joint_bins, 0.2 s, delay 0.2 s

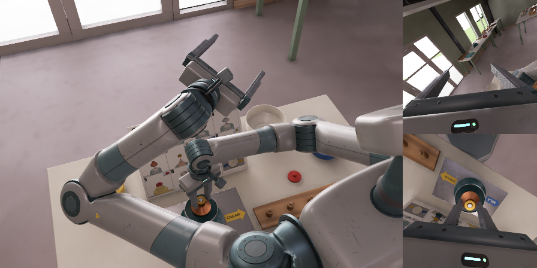R joints 56 -5 -81 83 55 -96 70, 499 160 956, 0 0 -100, -21 98 0, 44. L joints 69 35 -26 144 -115 78 17, 506 54 1521, 61 -77 -21, -76 -49 -41, 128. Torso joints 918. Camera -117 435 2130, 58 -26 -77, -43 -90 -2

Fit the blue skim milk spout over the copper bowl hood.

131 129 130 133 131 124 127 87 128 128 128 128 128 128 128 255 128
